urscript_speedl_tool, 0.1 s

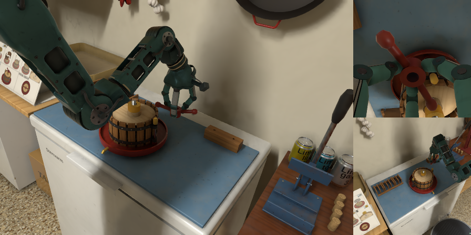R 35 442 728, -2 100 -1, -94 -2 -33, 27, tips 0 -21 152, 20 12 151, -19 11 151. Base. Camera 611, 5 54 84, 100 -8 0

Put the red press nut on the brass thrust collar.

speedl(in_tool([-0.172, 0.174, -0.070, 0.05, -0.07, -0.65]), a=5)
rq_move(233)
set_thumb([0.000, 0.000, 0.000])
set_index([0.000, 0.000, 0.000])
set_middle([0.000, 0.000, 0.000])
set_base([0.000, 0.000, 0.00])
